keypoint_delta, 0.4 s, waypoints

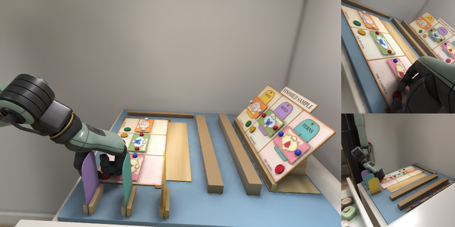R -143 361 464, 3 100 2, 86 -3 51, 8, tips 23 37 128, 24 73 131, 8 54 76, -14 52 68. Camera 378, 1 37 93, 100 -4 0

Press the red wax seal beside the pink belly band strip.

R501497501495501497503501502t500498500i500501500m500500500r500500500
